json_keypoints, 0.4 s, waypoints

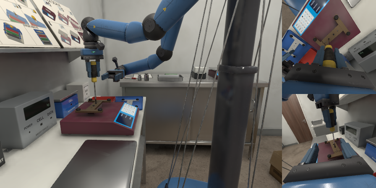R 473 -252 211, 40 91 -6, 91 -40 0, 70. L 548 -132 246, 0 0 -100, 93 38 0, 31. Base. Camera 463 740 363, -16 -96 -25, -99 17 -1
{"right": {"points": [424.5, -361.7, 217.9, 431.6, -233.9, 210.6, 514.1, -270.3, 210.6]}, "left": {"points": [547.5, -132.3, 366.5, 571.2, -122.9, 246.5, 524.1, -142.0, 246.5]}, "base": [0.0, 0.0, 0.000]}

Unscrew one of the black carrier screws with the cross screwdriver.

{"right": {"points": [424.3, -361.4, 218.0, 431.5, -233.6, 210.6, 513.9, -270.0, 210.7]}, "left": {"points": [548.8, -132.8, 363.0, 558.0, -136.4, 243.0, 539.3, -129.4, 243.0]}}
